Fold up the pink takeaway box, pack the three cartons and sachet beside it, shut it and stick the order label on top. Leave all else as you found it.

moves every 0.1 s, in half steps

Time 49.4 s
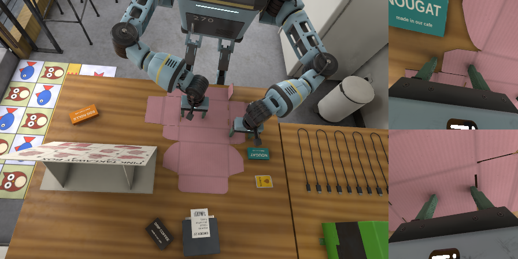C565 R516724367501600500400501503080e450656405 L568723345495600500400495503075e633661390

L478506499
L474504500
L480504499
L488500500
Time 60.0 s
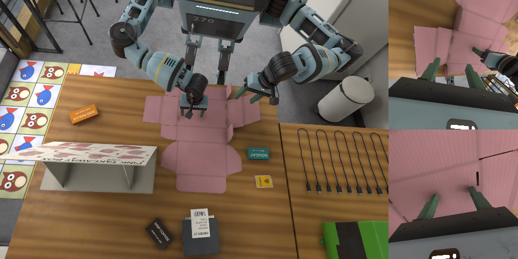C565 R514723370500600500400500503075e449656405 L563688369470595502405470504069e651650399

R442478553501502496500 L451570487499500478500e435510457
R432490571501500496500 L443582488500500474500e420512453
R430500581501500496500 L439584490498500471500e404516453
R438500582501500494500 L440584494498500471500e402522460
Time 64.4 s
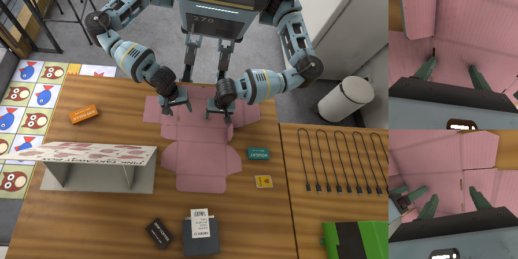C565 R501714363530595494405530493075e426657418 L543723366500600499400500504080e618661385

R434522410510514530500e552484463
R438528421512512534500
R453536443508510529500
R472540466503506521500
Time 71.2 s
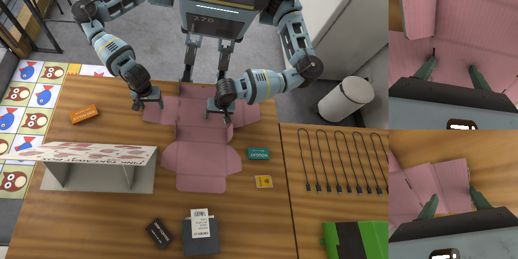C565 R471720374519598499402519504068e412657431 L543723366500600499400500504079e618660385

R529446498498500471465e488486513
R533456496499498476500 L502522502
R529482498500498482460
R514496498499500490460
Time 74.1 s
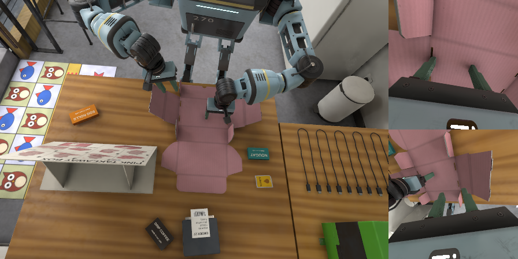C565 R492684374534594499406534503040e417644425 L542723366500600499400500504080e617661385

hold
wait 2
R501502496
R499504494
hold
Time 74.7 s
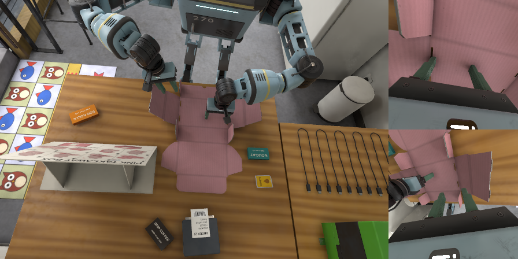C565 R491684373534594499406534503040e417644425 L542723366500600499400500504080e617661385

R500502498
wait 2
R503504510497502504495 L502494498504500499460
R505508525495502507500 L505468491508500497460
R506520541492502511500 L506442469519504495462
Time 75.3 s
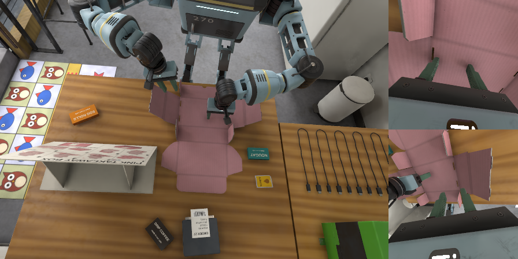C565 R492685376531595497405531503035e416644426 L543720365501600502400501504059e617659385

R509532552492502515500e493490509 L510434453533508492500
R515542554491502519500e500492500 L511446451541506494500
R517546553489502521500 L512462457543504496500
R521544555489502521500 L515474468543504498500
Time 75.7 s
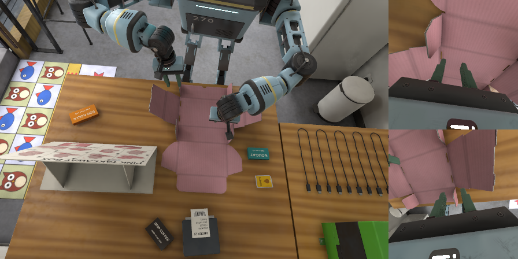C565 R495694388518598489402518503035e416643426 L545709355507595531401504510036e605655383

R523536556489502519500 L516474472538502499500
R522536558489502519500 L524474471530496500500e439486500
R522534560489502519500 L535474464522492501500e447482503
R516538549494502513500 L541498465510490501500
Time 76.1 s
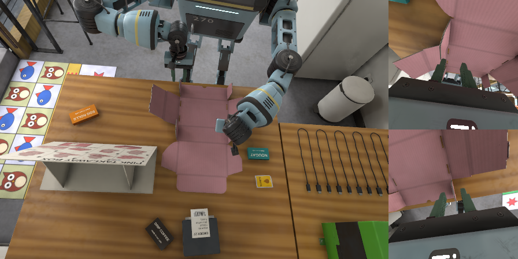C565 R500702400503598481400504504035e423643420 L550703349505584553400500509036e592652383

R508544529497500508500 L540534473500490500500
R504536515 L528540484496494499500
R501514504
L500502498
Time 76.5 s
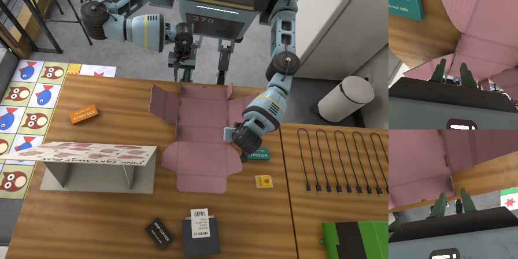C565 R501709404499598479400500504035e425647417 L556708345502585553400500505036e592655383

hold
hold
hold
hold
L500500502
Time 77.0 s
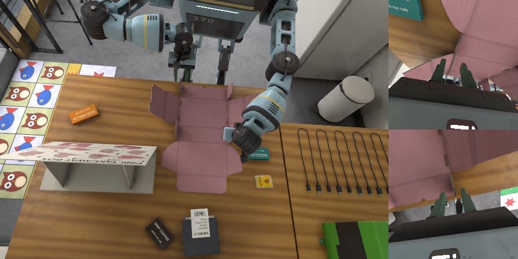C565 R501709404499598479400500504035e425647417 L556708345502585553400500505036e592655383

R500500502 L500498502
L502498502
hold
L500500500
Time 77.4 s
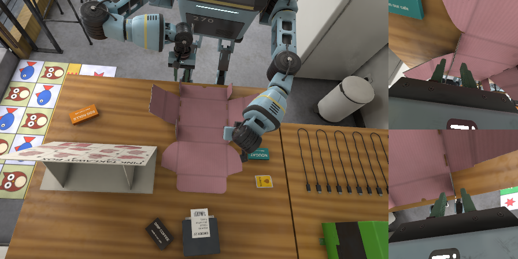C565 R501709405499598479400500504035e425647417 L556708345502585553400500505036e593655383

hold
R500502500500500500490 L500508500500500500490
R500514500e502500498 L502526502
R502526500 L501544504
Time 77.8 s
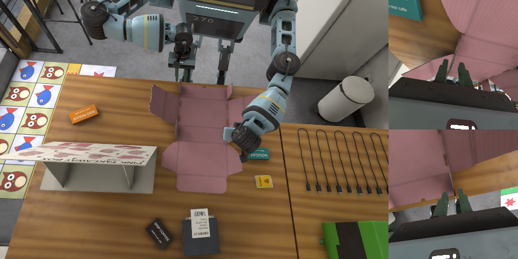C565 R501710405499598479400500504025e425647417 L556710345502585553400500505026e593656383

R502528500 L502552502
R502524500 L502544502
R500512500 L502526502
hold
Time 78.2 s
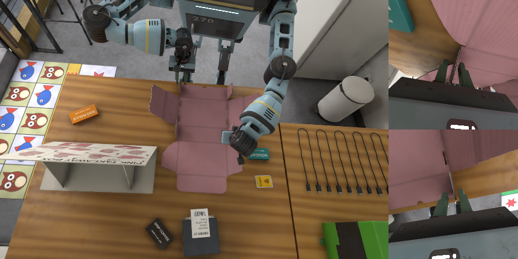C565 R502715405499598479400500504025e426650417 L556719346502585553400500504026e592661383

hold
R500502500500500500475 L498500500500500500475
hold
R500500500
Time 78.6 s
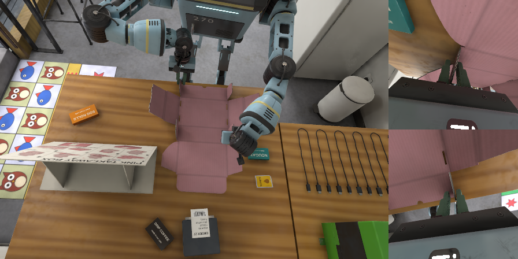C565 R502715405499598479400500504009e426650417 L556719346502585553400500504009e592661384

hold
hold
hold
hold
hold
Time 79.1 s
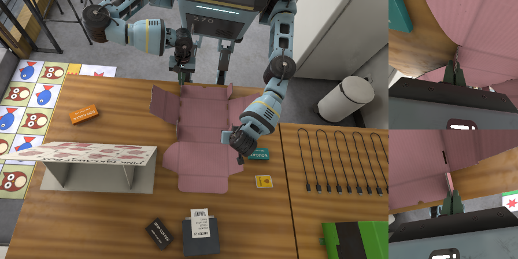C565 R502715405500598479400501504002e426650417 L556719346501585553400499504003e592661384

R497490490508502503504 L504500499500502498504
R497480477514502502500 L504500499498502498500
R498480473512502500500 L504496503490502499500
R500484474508502499500 L501492508482502502500
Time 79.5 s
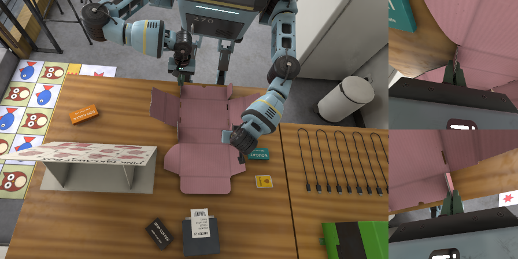C565 R501712401500599489400500503003e426648417 L557719346502588548400501503003e596660383

R502486472506502499500 L498490512477502503500
R503486466508502499500 L496490516471504502500
R502488458508502497504 L493490521467504504504
R505492452509502495500 L491490525465504505500
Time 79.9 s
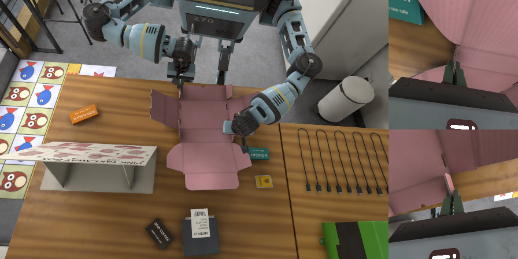C565 R500709395498600500400498503005e428647416 L558716347503597525400502503005e613656383

R507496450511504495504 L490490529465504505500
R507502450511504495500e518500488 L488492531463504505500
R507506450509502495500 L488494529463504505500
R506514452509502495504 L488498529465506505500
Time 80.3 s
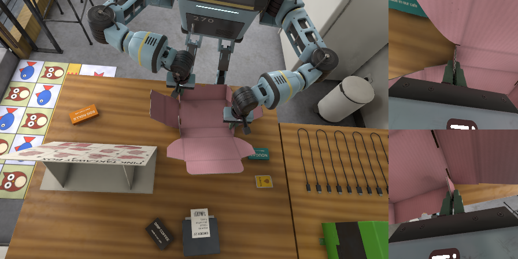C565 R500710386498599511400498503005e432647413 L558715352502600494400502502005e626652386

R506522456511504493500 L488500529465506505504
R505530460509504495500 L488502529463504505500e527492510
R507536465503502496500 L488506529463504505500
R505534478499502496500 L488512529465506505500
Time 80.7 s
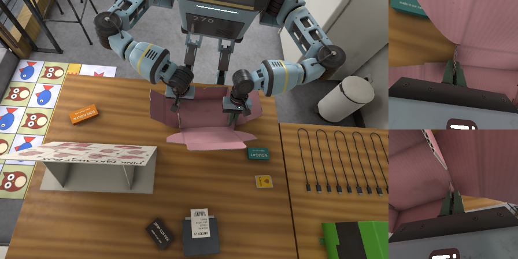C565 R500714378499598519400499503005e437651410 L557715356500593464400501502005e632650388

R505528491 L490516529465506503500
R505524497 L492522527466504501500
R504524499 L493526523467504502500
R504520499 L494532515475504503500
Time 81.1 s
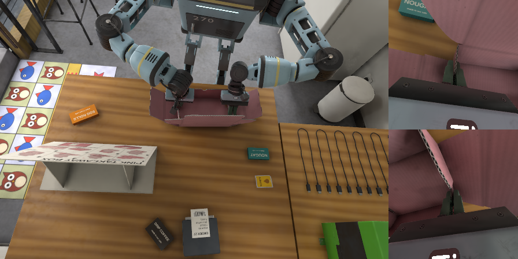C565 R501718378500598518400500503005e437653410 L557716360499579439400500502004e633654389

L493536507484504502500
L496538501488504500504
R502508498500502500504 L494536497490504501500
L496530497496504499500
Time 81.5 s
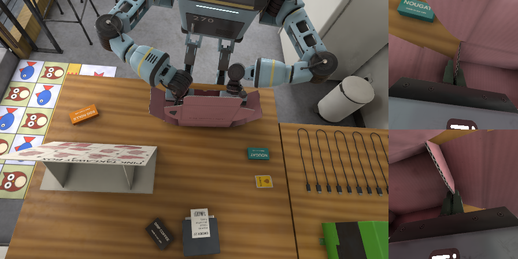C565 R501718378501598518400500503003e437654410 L556720360497572431400499503003e632658389

L498526498
R503506496498502500504
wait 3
R503504496500502500519
R503496496500502500522
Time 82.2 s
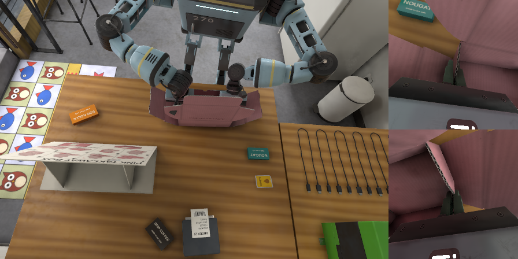C565 R501718378501598518400500504011e437654410 L556720360497572431400499503003e632658389

R501466496
R499434496499500496500e489464505
R491410495498500484500e467458518
R477400493496500471500e443466535
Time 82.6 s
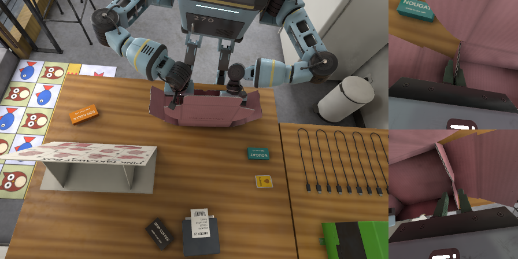C565 R500705378506598517400506504025e434647412 L556720360497572431400499503003e631658389

R444418484491502460500
R414448478484504451500
R396482476480506453500
R393506473480506455500
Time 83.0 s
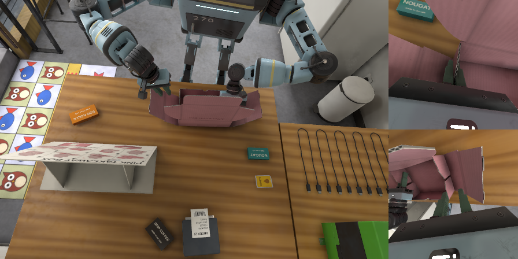C565 R483692374538592504408538504025e413649429 L556720360497572431400499504003e632658389

R401534472480508455500
R411556474482508453500e452548584
R431578474484508451500e474554561
R455590476486508454500e491562539
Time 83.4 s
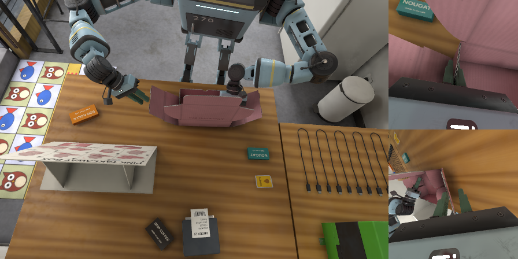C565 R464703369568572489427569501025e402661447 L556720360497572431400499504003e632658389

R492586483490506466500e504556517
R520568489495504481500
R521538495497502492500
R508512497
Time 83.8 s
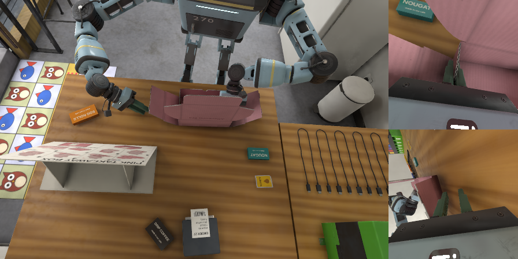C565 R464717367579558483441580499025e403670449 L556720360497572431400499504003e632658389

hold
R500502498
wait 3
R501504496
hold
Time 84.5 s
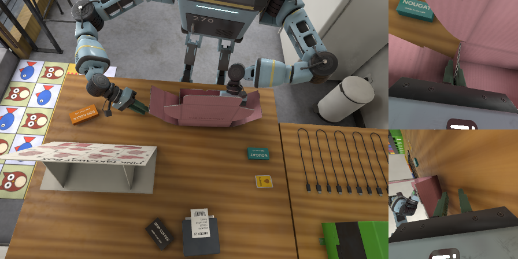C565 R465717367579559483440580499025e403670449 L556720360497572431400499504003e632658389

hold
hold
R527494498500500500514
R553484497500500500532
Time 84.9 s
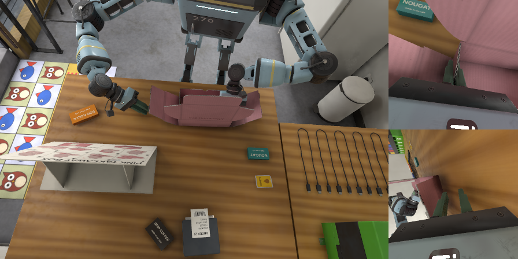C565 R469716367579559483440580499033e404671448 L556720360497572431400499504003e632658389

R557478496
R551474497500500500528
R559474498e507488481
R573480500502500500503e512490473
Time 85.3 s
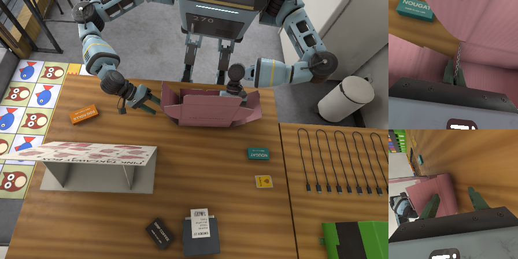C565 R482710367579559483440580499071e405669445 L556720360497572431400499504003e632659389

R581484499e518496468
R581486499e521498466
R581486499e523496465
R577488498500500502500e526492461
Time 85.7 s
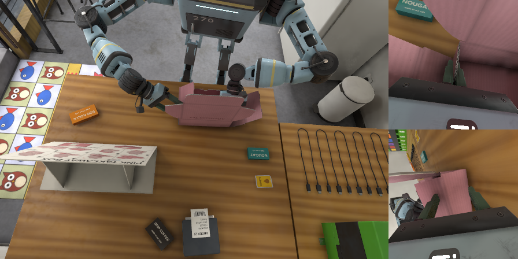C565 R499707367579559483440580500071e409668438 L556720360497573431400499504003e632658389

R557498498497500520500e522470459
R531510498494504542497
R512514498491508549500
R506518497487508551495
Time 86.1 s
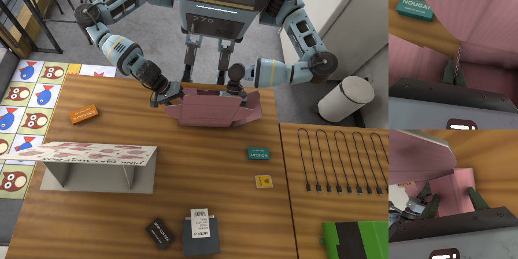C565 R506708367558578477420559499066e414659429 L556720360497572431400499504003e632658389

R506526497485508550500
R505532497483510548488
R499540496482508546500
R498544498480506542490
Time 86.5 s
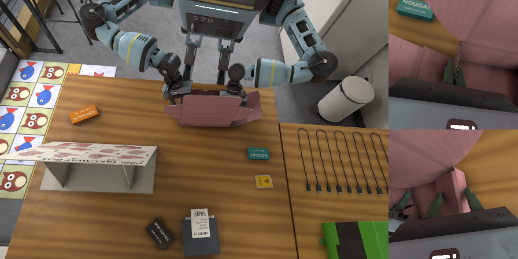C565 R505713367524589462403526499050e422652420 L556720360497573431400499504003e632658389

R492542497483504534490e538498471
R490538497488502527490
R484530496494500525490
R482522496499500522462
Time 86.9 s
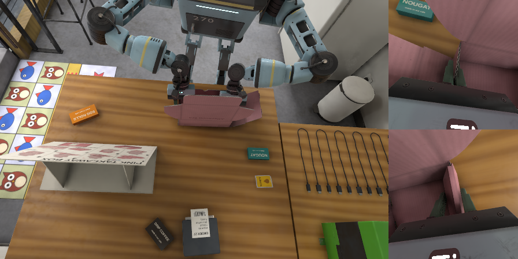C565 R503719367504589454400504499029e429651414 L556720360497572431400499504003e632658389

R482510496500500514500
R488502496
R499498496
R501496496
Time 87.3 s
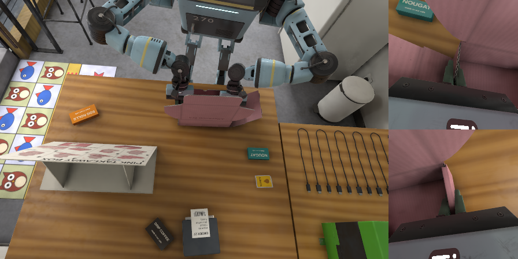C565 R501719367500589454400500499009e430650414 L556720360497573431400499504003e632658389

R501496496
R501494496
hold
hold
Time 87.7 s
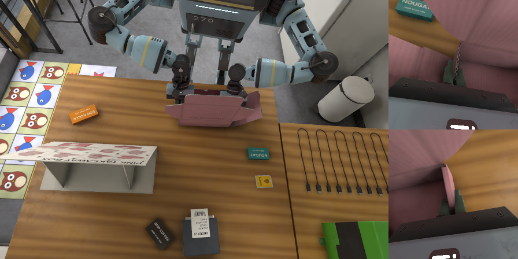C565 R501718367499589454400499499009e430649414 L556720360496573431400499504003e632658389

hold
R499504496494500497506
R499508496486500498500
R501510494480498499500
R501512496480498499506
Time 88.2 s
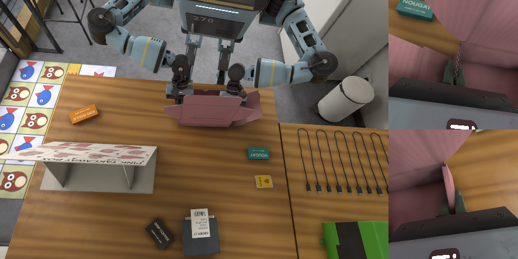C565 R501719366501585447400500499009e429652415 L556720360497573431400500504003e632658389

R501514496480500499500e500514502
R503518496484500500500
R503524496490498501500
R503526496
